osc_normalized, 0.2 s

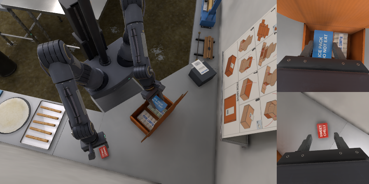R 455 -371 74, 26 -9 -96, -34 -94 0, 66. L 482 16 123, 53 4 -85, 7 -100 0, 57. Base. Camera 649 -256 948, -32 26 -91, 66 75 -2

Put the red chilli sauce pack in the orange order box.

[0.000, 0.011, 0.000, 0.000, 0.000, 0.000, -0.21, 0.003, 0.005, 0.001, 0.000, 0.000, 0.000, 0.07, 0.000, 0.000, 0.000]
